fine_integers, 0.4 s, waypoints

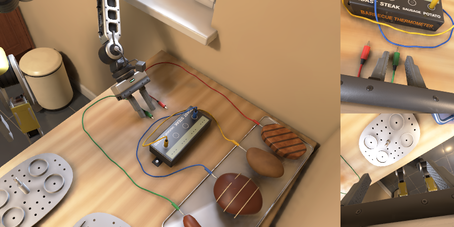R 459 76 210, 0 0 -100, 0 -100 0, 110. L 402 490 21, 71 21 -67, 29 -96 0, 32. Base. Camera 885 253 718, -50 34 -80, 49 87 6
45929,7623,21007,31414,2,7,11000,40220,48971,2085,-27403,-4042,-12173,3221,0,0,0

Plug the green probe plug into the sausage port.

45927,7614,21007,31415,1,6,11000,40231,48971,1615,-27407,-4058,-12160,3221,5,1,-2
